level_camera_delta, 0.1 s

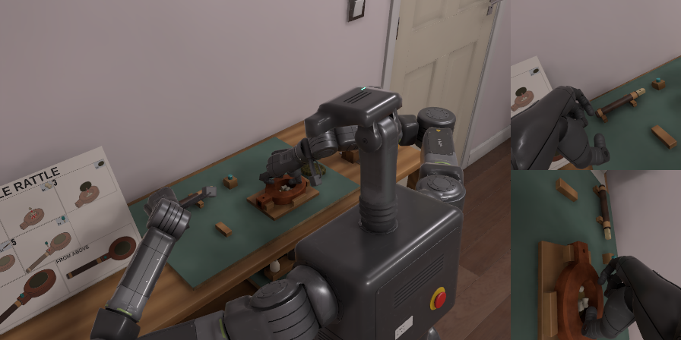R 45 894 1204, 2 91 42, -100 0 4, 25, tips 16 19 108, 17 73 108, 7 44 71, -10 40 63, -22 40 56. L -214 816 981, 12 88 45, 52 33 -79, 19, tips 17 -23 107, 17 -71 107, 6 -44 74, -10 -40 66, -21 -39 60. Base. Camera 950, -2 57 82, 100 3 0

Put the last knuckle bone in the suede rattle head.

R500500500500500500499t499501498i500501500m500500503r500500503l500500502 L500500500500500500499t499501500i500500500m500500500r500500500l500500500 B500500500
